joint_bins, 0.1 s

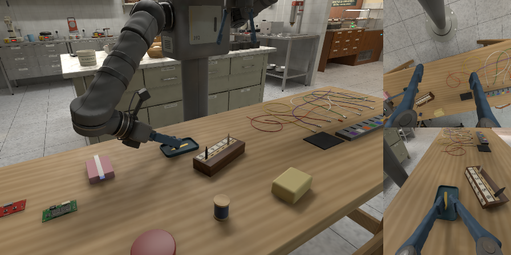R joints 94 21 143 54 -63 -129 58, 528 -404 881, -6 82 -57, 98 17 14, 13. L joints 117 17 -89 116 -96 105 -143, 340 -15 1124, 0 0 -100, 47 88 0, 124. Camera 1061 -654 1217, -77 45 -44, 52 86 -3

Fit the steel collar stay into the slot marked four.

131 127 124 129 132 122 132 27 128 128 128 128 128 128 128 255
